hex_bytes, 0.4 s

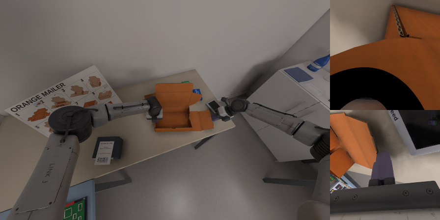R 317 649 313, -52 85 -2, 85 52 2, 0. L -61 656 308, 0 100 1, 100 0 2, 9. Base. Head -9 60. Camera 679, 0 87 50, 100 0 0

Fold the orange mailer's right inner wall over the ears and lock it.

8006477357D9815804FED800800800800800800FFF800800800800800
